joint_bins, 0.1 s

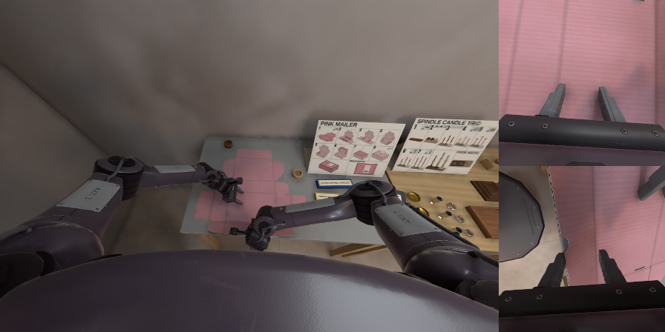R joints 51 17 -114 95 -47 -59 67, 300 -17 48, 33 0 -94, 94 0 33, 51. L joints 58 25 -114 62 -25 14 41, 463 66 18, 1 -51 -86, -100 0 0, 49. Torso joints 945. Base. Camera 122 4 824, 56 3 -83, 5 -100 0

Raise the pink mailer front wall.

130 130 136 129 119 131 129 116 128 128 128 128 128 128 128 114 128 128 128 128
